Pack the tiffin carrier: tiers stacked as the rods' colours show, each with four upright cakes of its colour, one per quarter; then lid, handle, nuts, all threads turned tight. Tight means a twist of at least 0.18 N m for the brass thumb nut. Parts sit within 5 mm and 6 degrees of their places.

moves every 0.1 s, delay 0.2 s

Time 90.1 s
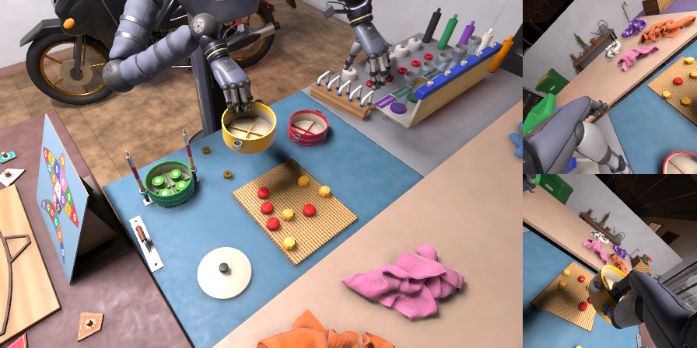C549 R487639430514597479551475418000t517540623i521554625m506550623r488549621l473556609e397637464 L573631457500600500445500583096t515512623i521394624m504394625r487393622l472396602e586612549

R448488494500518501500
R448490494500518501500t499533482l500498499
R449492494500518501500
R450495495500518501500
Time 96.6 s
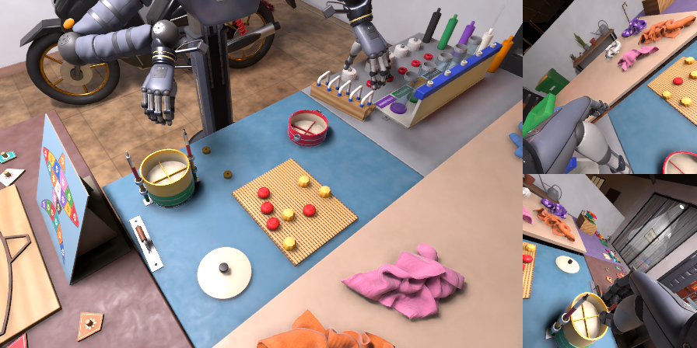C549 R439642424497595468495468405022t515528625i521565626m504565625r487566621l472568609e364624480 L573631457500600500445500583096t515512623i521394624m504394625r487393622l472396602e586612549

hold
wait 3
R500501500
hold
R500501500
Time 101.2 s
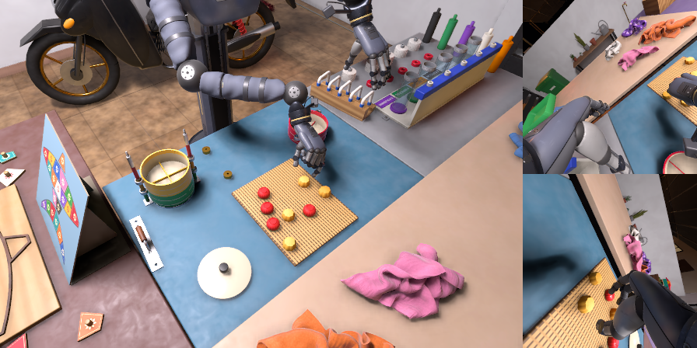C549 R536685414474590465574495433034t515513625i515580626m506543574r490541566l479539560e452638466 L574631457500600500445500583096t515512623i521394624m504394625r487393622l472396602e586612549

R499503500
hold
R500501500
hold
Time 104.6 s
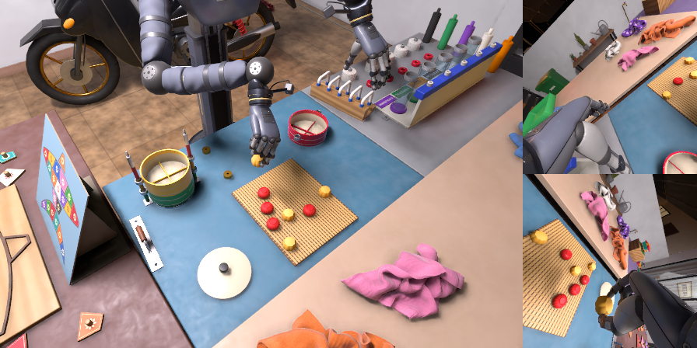C549 R497658402465591476546494411019t515523625i515571626m506544567r490542559l478541554e426633456 L573631457500600500445500583096t515512623i521394624m504394625r487393622l472396602e586612549

R451483498501513500500
R450485500500513500500
R449487502500514501500
R449490504500514501500
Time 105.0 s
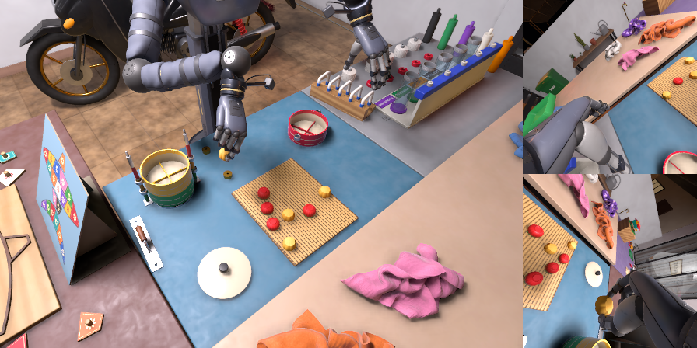C549 R476650401461591484528495404019t515523625i515571626m506544567r490542559l478541554e414631456 L574631457500600500445500583096t515512623i521394624m504394625r487393622l472396602e586612549

R449493506500514501500e466493505
R448498508500514500500
R448503509501514500500
R451511511501513501500
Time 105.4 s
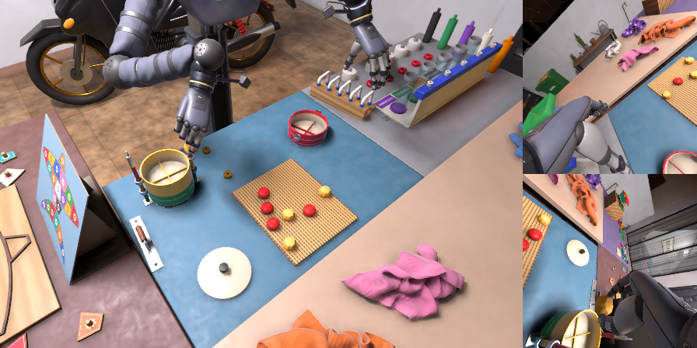C549 R454646402459591491508494400019t515523625i515571626m506544567r490542559l478541554e400629457 L573631457500600500445500583096t515512623i521394624m504394625r487393622l472396602e586612549

R455519512500512501500
R462529512500510500500
R470537510500508500500
R480545507500506501500
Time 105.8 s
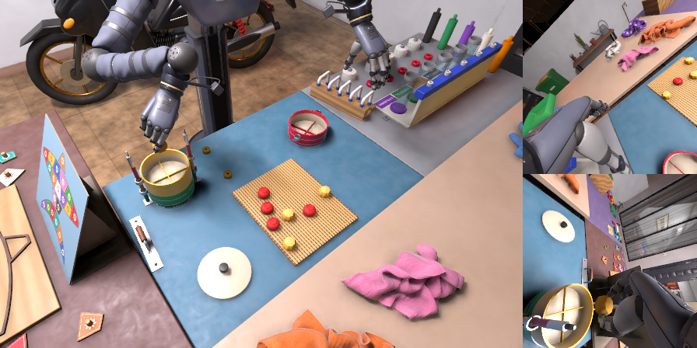C549 R432650407458591500489495401019t515523625i515571626m506544567r490542559l478541554e384628464 L573631457500600500445500583096t515512623i521394624m504394625r487393622l472396602e586612549

R489548503
R497546501500501500500e499510509
R500539501
R500529501500500500500
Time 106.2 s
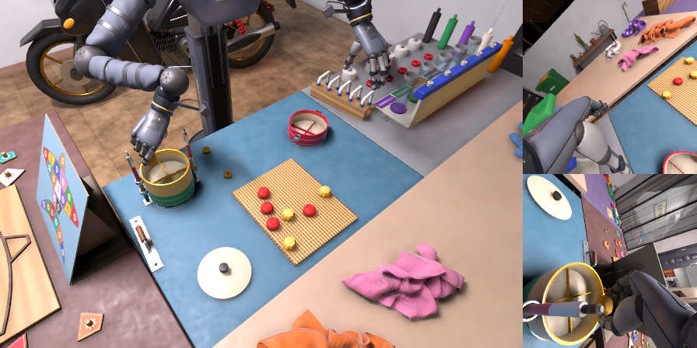C549 R423668410457590504480495402019t515523625i515571626m506544567r490542559l478541554e377631471 L573631457500600500445500583096t515512623i521394624m504394625r487393622l472396602e586612549

R500519501
R500510500
R501504500
R500501500
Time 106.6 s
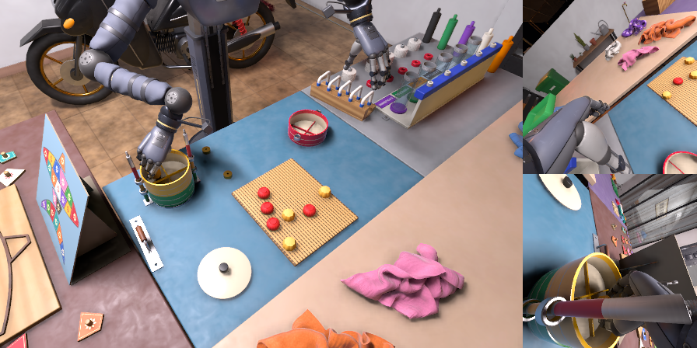C549 R422682410458590504479495402019t515523625i515571626m506544567r490542559l478541554e378634474 L573631457500600500445500583096t515512623i521394624m504394625r487393622l472396602e586612549

R500501500
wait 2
Rt500503499i500497499
R500500500t501500500i500500501
R500499500t500499500i500502500
R500497500t500497500i500503500
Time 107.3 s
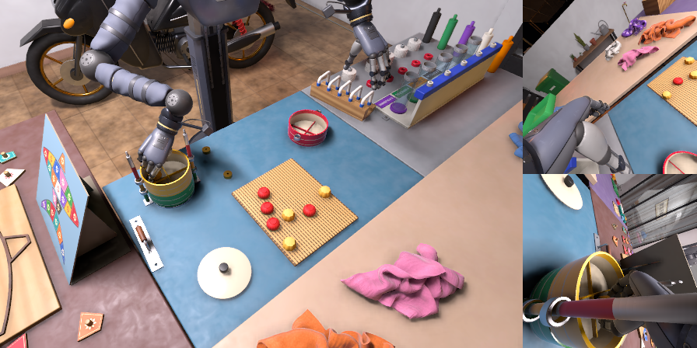C549 R423683410458590504480495402020t515523624i515571625m506544567r490542559l478541554e378635474 L573631457500600500445500583096t515512623i521394624m504394625r487393622l472396602e586612549

R500491500t500496500i500504499
R500484500t500492500i500507500m500500502r500499502l500499501
R500475500i500506500m500500505r500498503l500498503
R499466500m500500506r500499505l500499504
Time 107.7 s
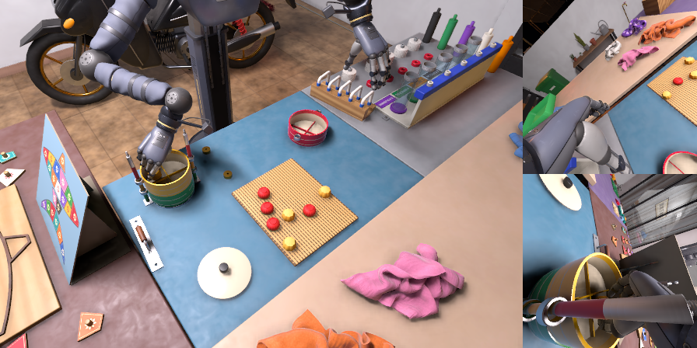C549 R423680410458590504480495402025t515519624i515575625m506544567r490542559l478541554e378634473 L573631457500600500445500583096t515512623i521394624m504394625r487393622l472396602e586612549

R500459500r500500504l501499504
R500455500m500500503r500500502l501500502
R500454500r500500502l501500502
R500455500l500500501e501485489
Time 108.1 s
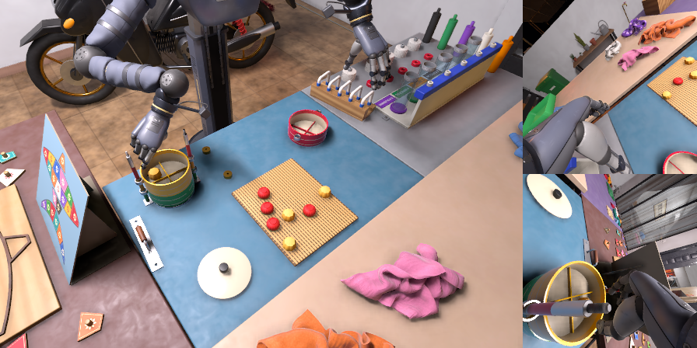C549 R423665410458591504480495402033t515514624i515580626m506543573r490540565l479539558e377630471 L573631457500600500445500583096t515512623i521394624m504394625r487393622l472396602e586612549

R500460500e502485489
R500467500e499480489
R500476500e496476489
R500483500e493476492
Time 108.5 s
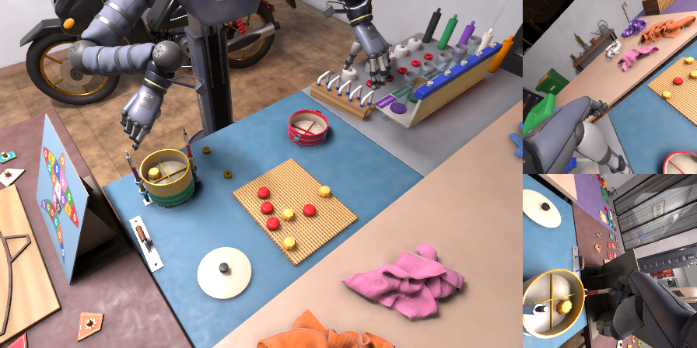C549 R423647410458591504480495402033t515513624i515580626m506543574r490540566l479539559e377624467 L573631457500600500445500583096t515512623i521394624m504394625r487393622l472396602e586612549

R500491500e498486495
hold
hold
B501500500
